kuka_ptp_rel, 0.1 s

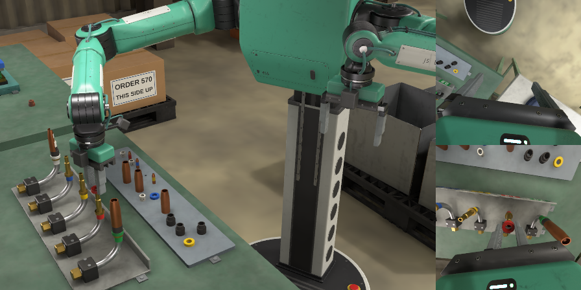R joints 79 38 -86 80 -99 85 -131, 685 -251 161, 1 -1 -100, 13 99 0, 27. L joints 90 65 -76 130 99 -100 66, 426 282 331, 0 0 -100, 0 100 0, 110. Torso joints 738. Base. Camera 1501 606 884, -75 -47 -47, -52 85 -1

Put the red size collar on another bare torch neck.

R: PTP_REL {A1 -0.16, A2 -0.07, A3 -0.06, A4 -0.13, A5 -0.09, A6 -0.18, A7 -0.03}
R: GRIP(0.4)
